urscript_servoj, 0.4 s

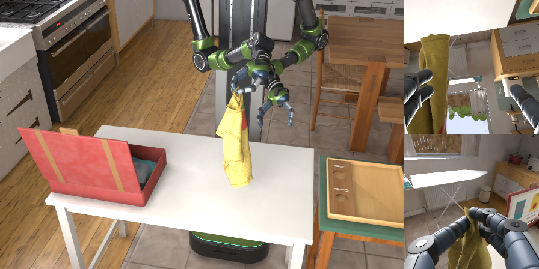R joints -53 16 108 -44 -69 132, 559 83 530, 80 -51 -32, -48 -86 18, 0, tips 0 -7 145, 12 5 147, -12 7 147. L joints -34 -38 124 -72 -75 -33, 387 214 307, 82 0 -57, 14 97 19, 100, tips 0 59 145, 12 -58 146, -12 -57 146. Torso joints 842. Base. Camera 1862 276 1232, -81 -20 -56, -23 97 -1
servoj([-0.9289, 0.2780, 1.8848, -0.7594, -1.2001, 2.2980]) # right
rq_move(255) # right
set_thumb([0.000, -0.007, 0.145]) # right
set_index([0.012, 0.005, 0.147]) # right
set_middle([-0.012, 0.007, 0.147]) # right
servoj([-0.5980, -0.6661, 2.1568, -1.2652, -1.3017, -0.5766]) # left
rq_move(54) # left
set_thumb([0.000, 0.059, 0.145]) # left
set_index([0.012, -0.058, 0.146]) # left
set_middle([-0.012, -0.057, 0.146]) # left
set_torso([0.842])
set_base([0.000, 0.000, 0.0000])

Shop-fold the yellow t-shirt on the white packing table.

servoj([-0.9580, 0.4628, 1.6462, -0.8642, -1.3450, 2.4297]) # right
set_thumb([0.000, 0.023, 0.126]) # right
set_index([0.012, -0.020, 0.133]) # right
set_middle([-0.012, -0.019, 0.133]) # right
servoj([-0.8054, -0.6353, 2.0930, -1.3857, -1.4856, -0.2724]) # left
rq_move(53) # left
set_middle([-0.012, -0.058, 0.146]) # left
set_base([0.000, 0.000, 0.0002])
